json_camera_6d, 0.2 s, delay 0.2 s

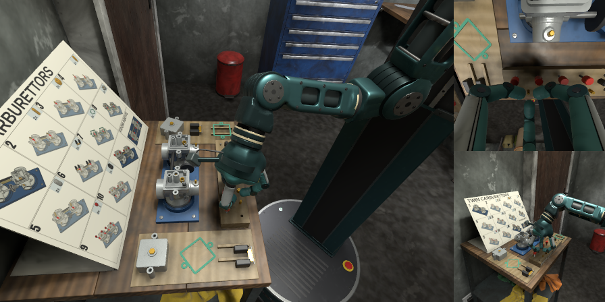R 19 99 554, -8 69 72, 44 -62 65, 15, tips 0 -16 136, 14 8 136, -14 8 136. Base. Camera 520, 8 -69 -72
{"arm": {"position": [0.019, 0.099, 0.554], "rotation": [-0.895, -0.364, 0.258, 0.440, -0.622, 0.647], "gripper": 0.015, "thumb": [0.000, -0.016, 0.136], "index": [0.014, 0.008, 0.136], "middle": [-0.014, 0.008, 0.136]}, "base": [0.000, 0.000, 0.000]}

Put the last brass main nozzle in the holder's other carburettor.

{"arm": {"position": [0.032, 0.108, 0.560], "rotation": [-0.900, -0.358, 0.248, 0.429, -0.624, 0.653], "gripper": 0.015, "thumb": [0.000, -0.016, 0.136], "index": [0.013, 0.008, 0.136], "middle": [-0.014, 0.009, 0.136]}, "base": [0.000, 0.000, 0.000]}
